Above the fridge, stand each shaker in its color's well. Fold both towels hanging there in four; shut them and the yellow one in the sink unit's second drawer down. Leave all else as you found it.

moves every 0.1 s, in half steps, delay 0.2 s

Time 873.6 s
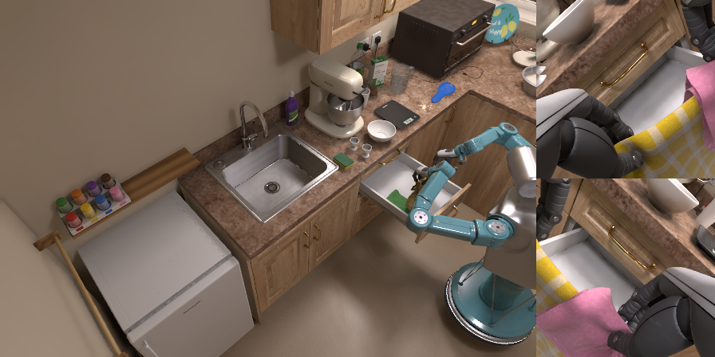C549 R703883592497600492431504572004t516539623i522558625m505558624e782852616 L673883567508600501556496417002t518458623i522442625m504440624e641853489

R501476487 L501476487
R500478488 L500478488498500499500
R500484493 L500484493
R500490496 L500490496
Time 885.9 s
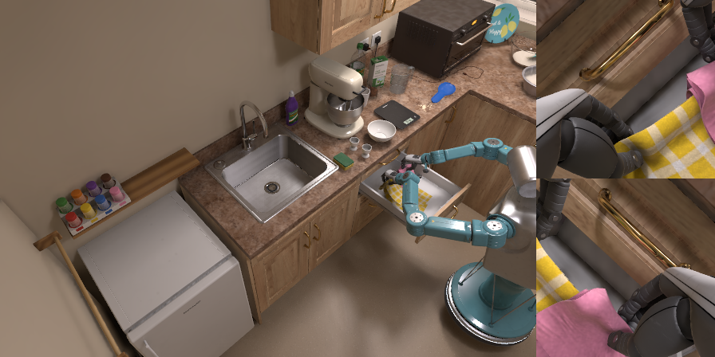C549 R674921624485599507432484571004t516540623i522559625m505558625e772872609 L644921600496599517555516418002t518458623i522442625m504440625e646874499

R498516506498500499500e495500497 L497516505
R498512503 L499512502498500499500
L500506500
hold
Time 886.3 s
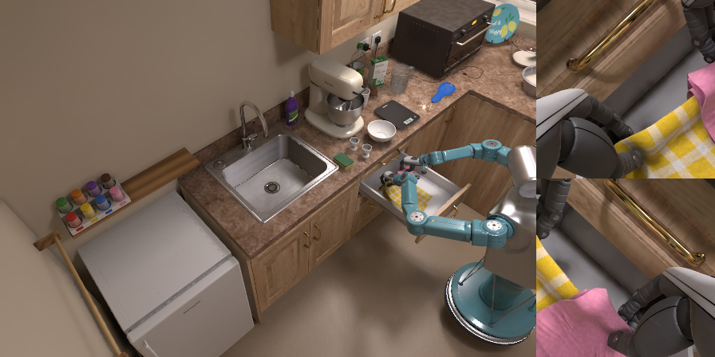C549 R673926626486599506432486572004t516540623i522559625m505558625e770874608 L643925601497599515555514418002t518458623i522442625m504440625e648876501

hold
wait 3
R500504500498500499500 L500504500499500497500
R500510500497500498500 L500512500
R500518500496500495500 L502520501495500497500
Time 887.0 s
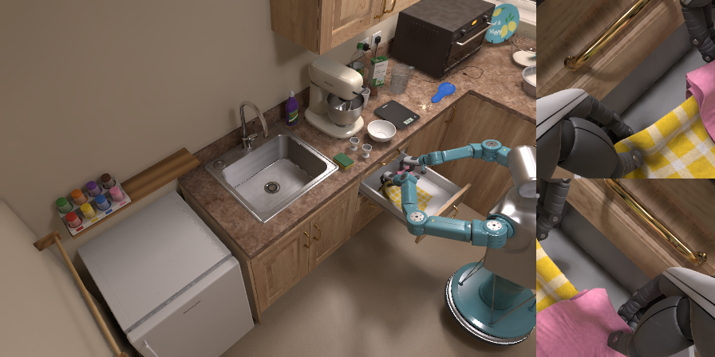C549 R673926626486599506432486572004t516540623i522559625m505558625e770874608 L643926601497599514555513418002t518458623i522442625m504440625e648876501

R503524499496500495500 L502524501493500496500
R503526499493500496500 L500526500493500496500
R503526499493500496500 L500526500494500494500e505502508
R502524497494500494500 L501526498494500494500e503500509
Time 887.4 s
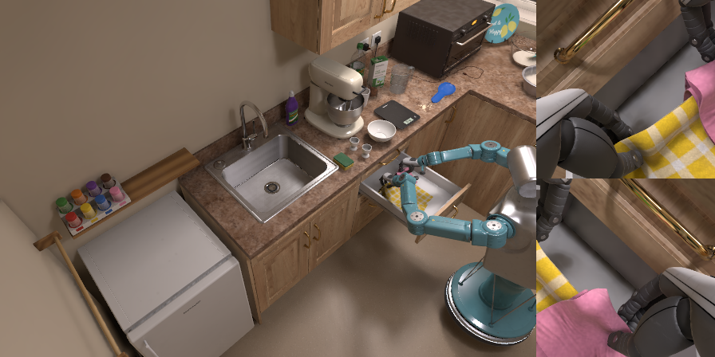C549 R673929625489599503431490572004t516540623i522558625m505558624e769875607 L643930601500599511556509418002t518458623i522442625m504440625e649877502

R502524497493500493500 L503526495493500496500
R503522495493500493500 L505524496493500496500
R505518496493500496500 L503520495494500494500
R504514498495500497500 L502514497496500495500
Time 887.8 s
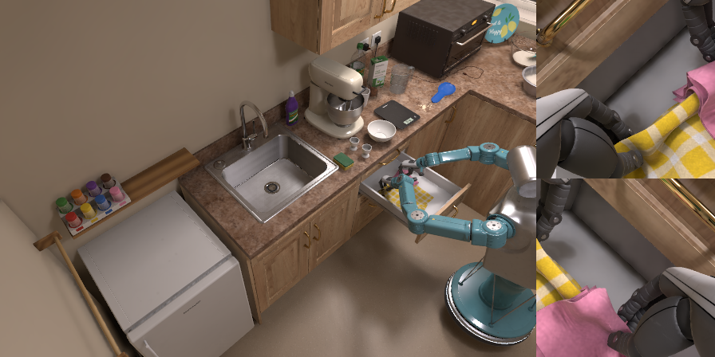C549 R674935625493600498431497572004t516539623i522558625m505558624e767877605 L644935600504600507556503417002t518458623i522442625m504440625e650878504

R501508498497500498500 L501510498497500498500
R501506498
hold
hold
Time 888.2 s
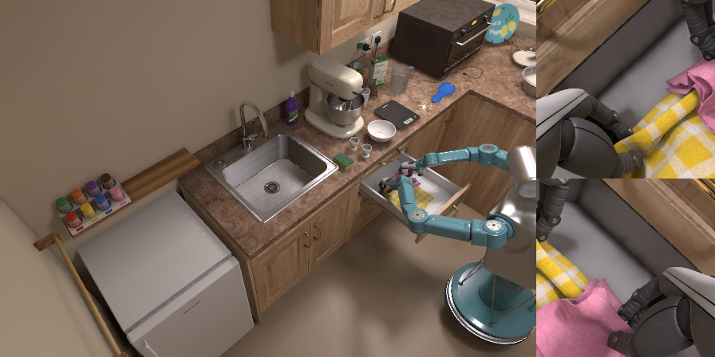C549 R675937624495600494431501572004t516539623i522558625m505558624e766878605 L645938600507600503556499417002t518458623i522442625m504440625e651879505

hold
Rt501517493i498487495 Lt500484494i498513495m500505498
R498502503t500508497i499493497m500498499 L497502501t499494498i498506498m500502499
Rt499495501i500502500m500504501 L495502504t498508501i499497500m500497500
R495502504t499489501i500506500m500507501 Lt498513501i500493500m500495500
R495502504 L495502504t497512501i500495500m500496501
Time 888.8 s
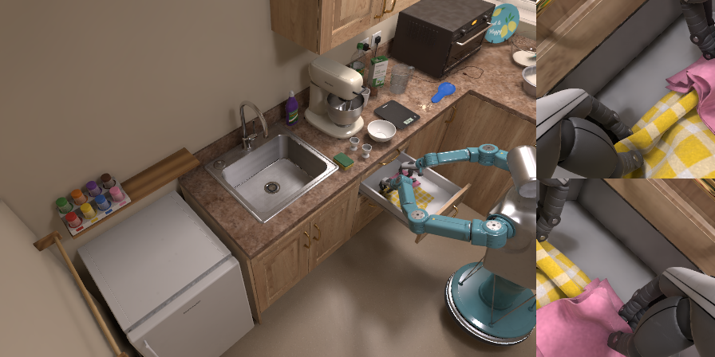C549 R675938624496600494431502572004t516539623i521559625m505558624e766878604 L645939600507600503556499417003t518459623i521442625m504440625e651879505

R495500504t499488500i500509500m499507500 L497500505t498512501i500492500m500494501
R497500505t500495500i500504500m500503500 L498498506t499505500i500496500m500496500
R497500505t500495500i500505500m500505500 L497500505t500505500i500494500m500494500
R498500503i500503500m500504500 Li500497500
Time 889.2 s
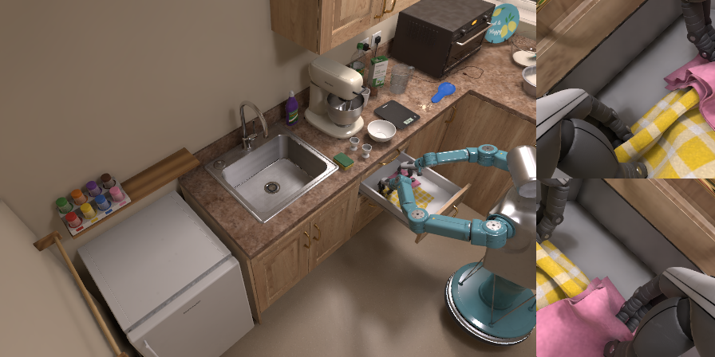C549 R674938625496600494431502572022t515528624i521565625m504565625e765878604 L644939600507600503556498417022t515472624i521435625m504435625e651879506

R498500503t500495500i500505500m500506500 L498500503t500505500i500495500m500495500
R497500505i500504500 L497500505i500496500m500496500
R495500504t500495500i500505500m500505500 L497500505t500505500i500495500m500495500
R496498502t500496500i500504500m500504500 L498500503t500504500i500496500m500496500
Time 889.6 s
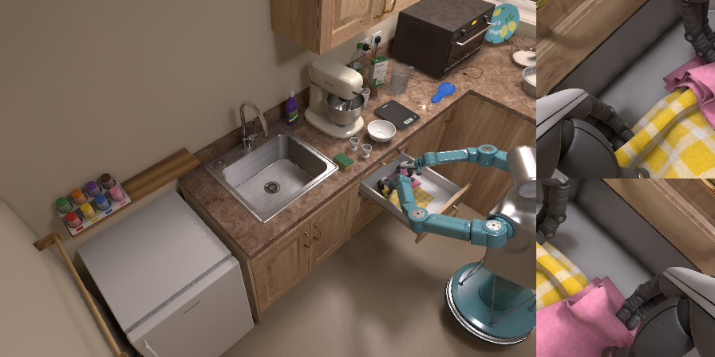C549 R673938626496600494431502572033t515523624i521571625m504571625e765878603 L643939601507600503556498417033t515477624i521429625m504429625e652879507

R498498503t500495500i500505500m500505500 L498500503t501506500i500495500m500495500
R497500505t500496500i500504500m500504500 L497500505
R497500505t500495500i500505500m500505500 L497500505t500506500i500495500m500495500
R497500505t500496500 L495500504
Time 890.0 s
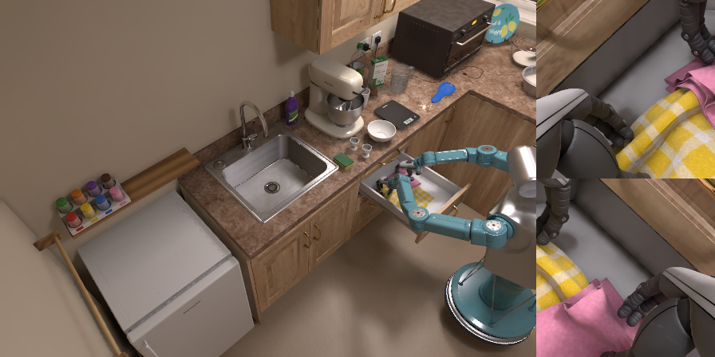C549 R673938627496600494431502572044t515518624i521577625m504577625e764878603 L642939602507600503556498417044t515482624i521423625m504423625e652879508

R497500505t500494500i500505500m500505500 Lt500505500i500495500m500495500
R496500502 L498500503t500504500
R496500502t501494500i500505500m500505500 L497500505t500505500i500495500m500495500
R497500505t501496500 L497500505
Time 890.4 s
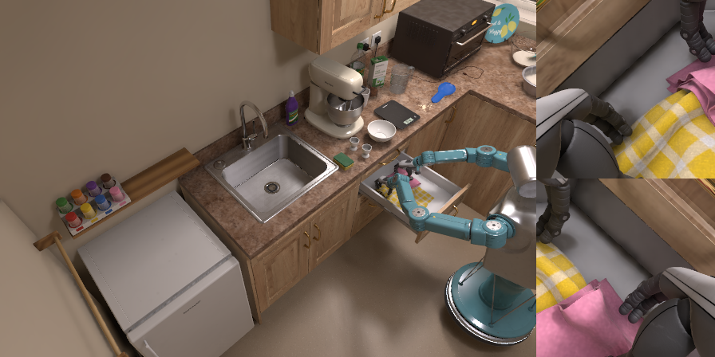C549 R672938628496600494431502572055t515512624i521582625m504582625e763877602 L642939603507600503556498417055t515488624i521418625m504418625e653879509

R497500505t500495500i500505500m500505500 L495500504t500506500i500495500m500495500
R498500503 Lt500504500
R498500503t500495500i500505500m500505500 L498500503t500506500i500495500m500495500
R495500504 L497500505t500504500
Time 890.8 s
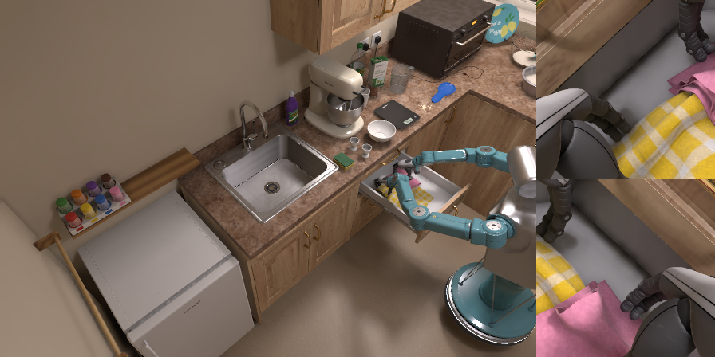C549 R671938628496600494431502572066t515506624i521587625m504587625e762877601 L641939604507600503556499417066t515493624i521413625m504413625e654879510

R495500504t500495500i500505500m500505500 L497500505t500506500i500495500m500495500
R498500503 L498500503t500504500
R498500503t500494500i500505500m500505500 L498500503t500506500i500495500m500495500
R497500505t500496500 L495500504i500496500m500496500
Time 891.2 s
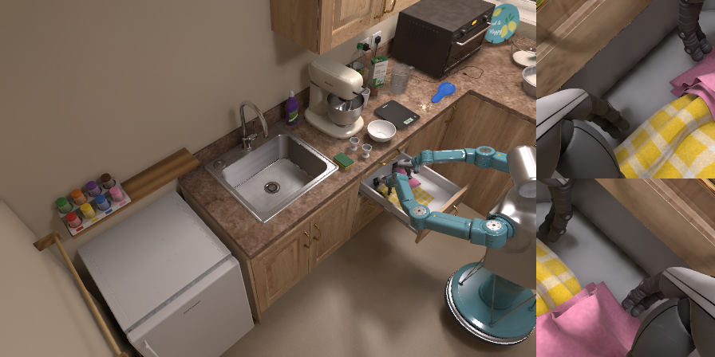C549 R670938629496600494431502572077t515501624i521593625m504593625e760877600 L640939605507600503556498417077t515499624i521407625m504407625e654879511

R495500504t500495500i500505500m500505500 L495500504t500505500i500495500m500495500
R498500503m500504500 L498500503t500504500i500496500m500496500
R498500503t500495500i500504500m500506500 L498500503t500505500i500495500m500495500
R497500505i500503500 L497500505t500505499m500495500
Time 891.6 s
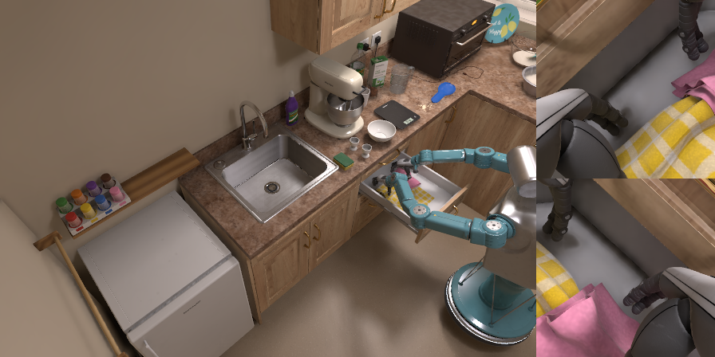C549 R670938630496600494431502572088t515495624i521599625m504598625e759877599 L640939606507600503556498417089t515505624i521401625m504402625e655878512

R495500504t500496499i500504499m500505500 L497500505t500506498i500496499m500495500
L498500503
Lt500502500
hold
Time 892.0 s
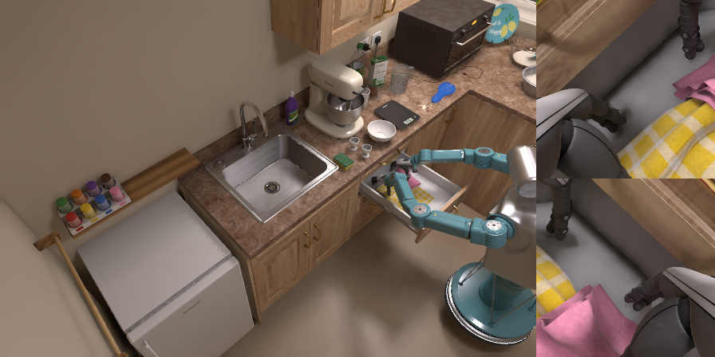C549 R669938631496600494431502572096t515490624i521604625m504604625e758877598 L639939607507600503556498417096t515511624i521395625m504395625e656878513

hold
hold
R504496498499500497500 L502496497498500499500
R506492494 L505490492
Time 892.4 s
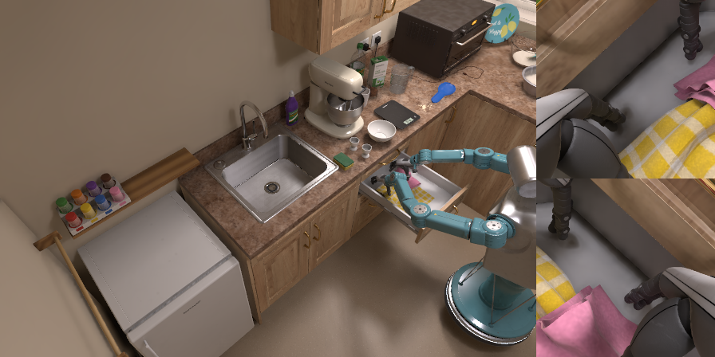C549 R669938631496600494431502572096t515488623i521603625m504606625e758877598 L639939607507600503556499417096t515513623i521394624m504394625e656878513

R509484489498500499500 L509484487498500499500
R513480484497498498500 L513480484497500498500
R514480483495498497500 L514478483495500497500
R515480481493500496500 L516480482493500496500
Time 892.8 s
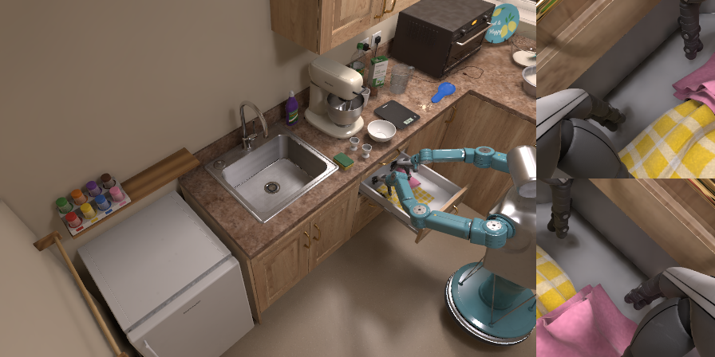C549 R670936630497600493431503572096t515488623i521603625m504606625e760876600 L640937605508600502556497417096t515512623i521394624m504394625e654878512

R516482482494500494500 L516484479494500494500
R515484481494500494500 L516484479494500494500
R515492481493500496500 L515490481493500496500
R514500483493500496500 L514498485493500496500
